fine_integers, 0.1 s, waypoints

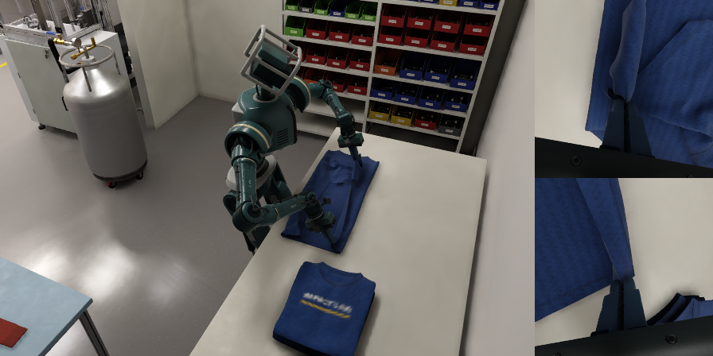R 416 -235 857, 54 0 -84, 84 1 54, 3. L 360 279 901, 35 0 -94, -94 -1 -35, 3. Base. Camera 732 -1418 2156, -35 70 -63, 90 43 -3
41628,-23461,85716,18844,19040,5486,332,35980,27947,90051,-20358,20177,-3677,279,0,0,0

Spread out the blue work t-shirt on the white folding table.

41352,-23498,85503,18710,18899,5673,151,35291,27983,89520,-20338,20135,-3672,59,-90,0,0
